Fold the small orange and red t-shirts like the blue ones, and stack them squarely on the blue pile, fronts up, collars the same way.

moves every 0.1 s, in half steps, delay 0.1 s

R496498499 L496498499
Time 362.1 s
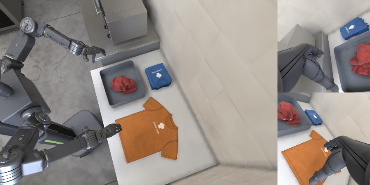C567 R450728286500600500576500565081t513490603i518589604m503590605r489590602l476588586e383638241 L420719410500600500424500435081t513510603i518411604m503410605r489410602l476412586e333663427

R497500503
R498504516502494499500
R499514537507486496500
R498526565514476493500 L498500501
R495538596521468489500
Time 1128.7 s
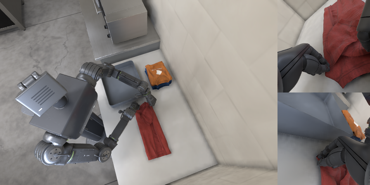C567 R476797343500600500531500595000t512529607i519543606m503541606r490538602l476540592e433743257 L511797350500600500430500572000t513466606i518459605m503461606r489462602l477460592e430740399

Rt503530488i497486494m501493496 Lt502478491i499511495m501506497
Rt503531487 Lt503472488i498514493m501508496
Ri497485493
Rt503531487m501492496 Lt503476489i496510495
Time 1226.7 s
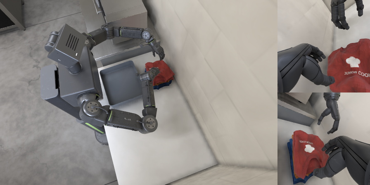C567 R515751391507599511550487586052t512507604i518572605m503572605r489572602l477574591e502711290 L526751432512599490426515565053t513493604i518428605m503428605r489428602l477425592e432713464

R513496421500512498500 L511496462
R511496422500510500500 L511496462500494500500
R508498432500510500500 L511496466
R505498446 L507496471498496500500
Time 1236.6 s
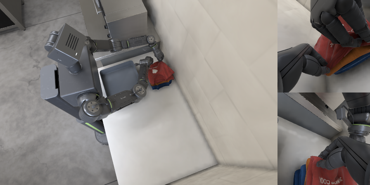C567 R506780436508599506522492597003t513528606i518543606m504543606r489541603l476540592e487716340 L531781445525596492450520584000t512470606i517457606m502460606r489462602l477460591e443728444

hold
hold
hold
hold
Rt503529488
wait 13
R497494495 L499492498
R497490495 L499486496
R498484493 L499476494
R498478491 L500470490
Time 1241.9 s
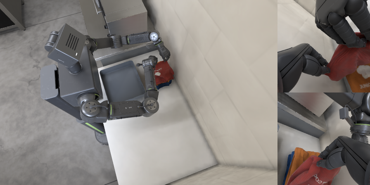C567 R512747414508599507522492597002t512528606i518543606m504543606r489541603l476540592e505703313 L539747423525597493450519584000t512470606i517457606m502460606r489462602l477460591e445722449

R509462457 L510460457
R510462457 L509462457
R510462457 L509464457
R510464457 L509464457
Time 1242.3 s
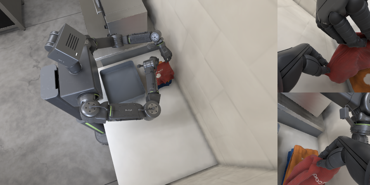C567 R514741408508599507522492597002t512528606i518543606m504543606r489541603l476540592e507699307 L541741417525596492450520584000t512470606i517457606m502460606r489462602l477460591e448720448

R510464457 L511464455
R511466455 L511464455e527482490
R509468455 L509468455e526476496
R510470451 L509470453e526476494
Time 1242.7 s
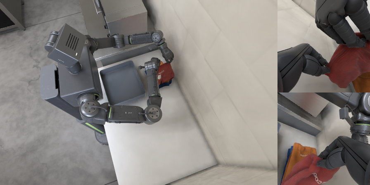C567 R516735400508599507522492597002t512528606i518543606m504543606r489541603l476540592e508696299 L543735409525596492450520584000t512470606i517457606m502460606r489462602l477460591e453717446

R510472451 L510472451
R510472451 L510472449500502500500
R510474449500502500500 L511474447
R510478449 L510476449
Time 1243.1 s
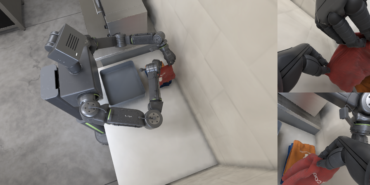C567 R518731393508599507522492597002t512528606i518543606m504543606r489541603l476540592e508694292 L545731402525597492450520585000t512470606i517457606m502460606r489462602l477460591e456715444

R510480449 L511480447500502500500
R508484449500502500500 L510484449
R508488450 L509488447500502498500
R508494449500504500500 L509494447500504498500
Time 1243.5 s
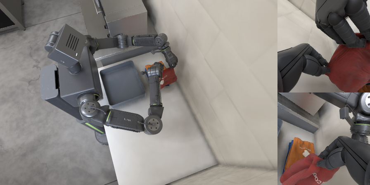C567 R520728385508599507523491597002t512528606i518543606m504543606r489541603l476540592e507692284 L547728394525597492451519585000t512470606i517457606m502460606r489462602l477460591e460713440

R507500448 L507498444
R505502448500506500500e488492456 L507502446500506500500
R504504450 L505504446
R502506449498506500500 L503506445500506500500
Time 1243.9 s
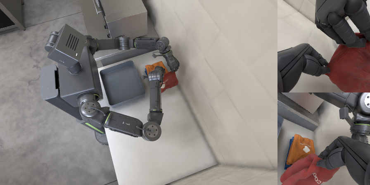C567 R522728378508599507524491597002t512528606i518543606m504543606r489541603l476540592e505692278 L548728387525597492453519586000t512470606i517457606m502460606r489462602l477460591e463713436

R502510449498506500500 L503508445e518490476
R502510451 L501510445500506500500e519484480
R502510451500506500500 L503510447e517484481
R499510452 L501512447500506500500
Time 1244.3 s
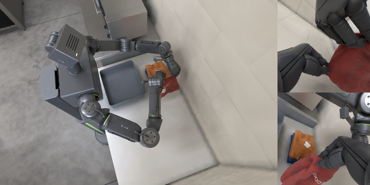C567 R522730370509599506527492596002t512528606i518543606m504543606r489541603l476540592e503691271 L549730378524597491455519587000t512470606i517457606m502460606r489462602l477460591e465712432

R500512451500506500500 L501510445
R498512450 L499512446500506498500
R500512451500506500500 L499512446
R497512452 L498512448499504498500
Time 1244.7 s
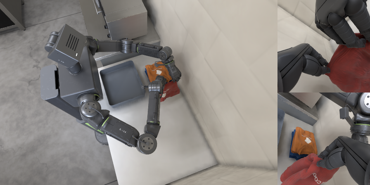C567 R523732362509599506530491595002t512528606i518543606m504543606r489541603l476540592e498692262 L550732368524597491458519589000t512470606i517457606m502460606r489462602l477460591e468711427

R497512452500506500500 L498512448498504500500
R495512452 L498512448498504500500
R496512450498504500500 L497512446500506500500
R496512450498504500500 L497512446
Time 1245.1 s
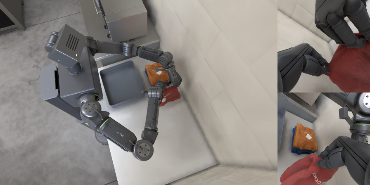C567 R523734355509599506532491594002t512528606i518543606m504543606r489541603l476540592e495692257 L550734361524597490460520589000t512469606i517458606m502460606r489462602l477460591e469712423

R495514452498504500500 L494512447500504500500
R495514453500504500500 L494512449500504500500
R495514453500504500500 L493512451500504500500
R493514453500504500500 L494514449e510492469
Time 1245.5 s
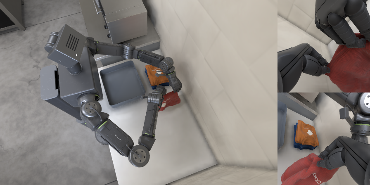C567 R523736347509599506534491594002t512528606i518543606m504543606r489541603l476540592e490691251 L550736352524597489462519590000t512469606i517458606m502460606r489462602l477460591e471712417

R491514453500504500500 L494514449500504498500e512484474
R491514453500506502500 L492514449e513480479
R493514455 L492514451498504500500e513476481
R491512461 L492512459498504500500e513480481
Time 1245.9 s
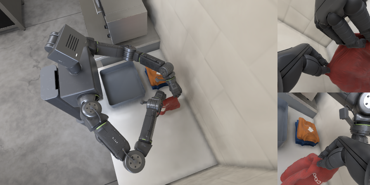C567 R522738339509599506537491593002t512528606i518543606m504543606r489541603l476540592e484689244 L549739343524597489464519591000t512469606i517458606m502460606r489462602l477460591e473710412

R493510469498502500500 L492510467e510484484
R495506480
hold
R497500497500502500500
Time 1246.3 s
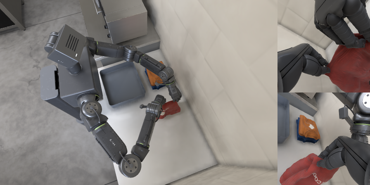C567 R521740334509599505538492592002t512528606i518543606m504543606r489541603l476540592e481689242 L549740338523596488465520592000t512469606i517458606m502460606r489462602l477460591e474708411

hold
hold
hold
hold
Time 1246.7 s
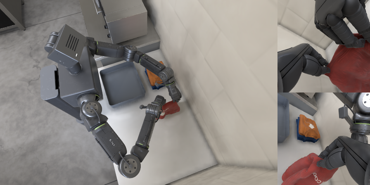C567 R521740333509599505538492592002t512528606i518543606m504543606r489541603l476540592e481689241 L549741338523596488465520592000t512469606i517458606m502460606r489462602l477460591e474708411

hold
R497498503
R497498505 L497498505
hold
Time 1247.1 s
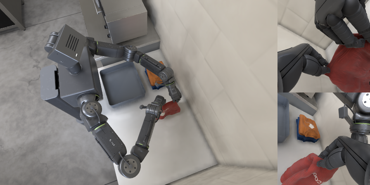C567 R521740333509599505538492592002t512528606i518543606m504543606r489541603l476540592e481689241 L548741338524596488465520592000t512469606i517458606m502460606r489462602l477460591e474708411

hold
R495498503
hold
hold
